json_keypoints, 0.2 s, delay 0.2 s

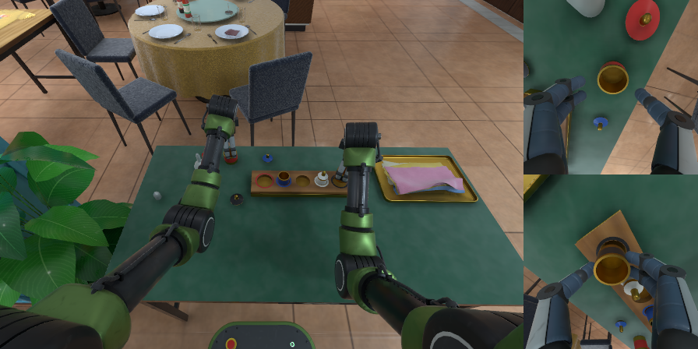R 620 -289 87, 0 0 -100, -88 48 0, 39, tips 0 -28 145, 12 28 147, -12 29 147. L 745 120 82, 0 -1 -100, 99 16 0, 69, tips 0 44 145, 12 -43 147, -12 -43 147. Base. Head 0 52. Camera 110 0 727, 61 0 -79, 0 -100 0
{"right": {"points": [619.5, -288.7, 206.9, 645.8, -303.3, 87.0, 593.8, -274.8, 86.8], "thumb": [0.0, -28.1, 145.1], "index": [11.5, 27.9, 146.6], "middle": [-11.5, 28.8, 146.6]}, "left": {"points": [745.6, 121.0, 201.6, 789.5, 127.2, 81.5, 701.3, 113.1, 81.7], "thumb": [0.0, 43.6, 145.4], "index": [11.5, -43.0, 146.5], "middle": [-11.5, -42.5, 146.7]}, "base": [0.0, 0.0, 0.000], "head": [-0.001, 0.907]}

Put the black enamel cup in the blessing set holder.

{"right": {"points": [616.5, -287.5, 207.0, 635.9, -298.4, 87.0, 596.9, -277.1, 87.0], "thumb": [0.0, -18.0, 142.7], "index": [11.5, 19.0, 144.6], "middle": [-11.5, 19.6, 144.7]}, "left": {"points": [747.1, 125.3, 200.8, 792.0, 131.9, 81.0, 703.6, 117.2, 80.6], "thumb": [0.0, 43.7, 145.4], "index": [11.5, -42.8, 146.1]}, "base": [0.0, 0.1, 0.000]}
